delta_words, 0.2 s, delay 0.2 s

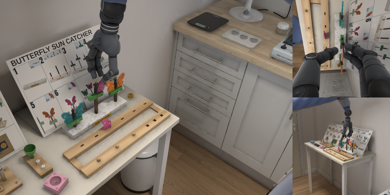R -128 641 906, -18 98 -5, -72 -9 69, 15, tips 0 -20 176, 15 18 178, -15 18 178. Base. Camera 844, 4 63 78, 100 -6 0

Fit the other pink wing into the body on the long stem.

R right 27 down 5 near 56 tipnear 16 tipleft 15 open 1t500499500i500501500m500501500 B500500500
